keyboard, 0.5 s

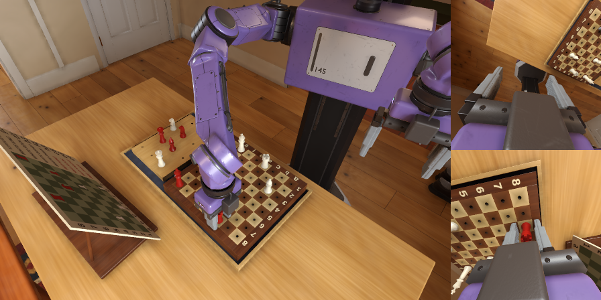R -14 584 336, 0 100 0, -70 0 -71, 35. L 307 370 333, 0 100 0, -87 0 50, 94. Camera 640, 0 72 69, 100 0 0

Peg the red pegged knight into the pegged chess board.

R> a2 r49 w5
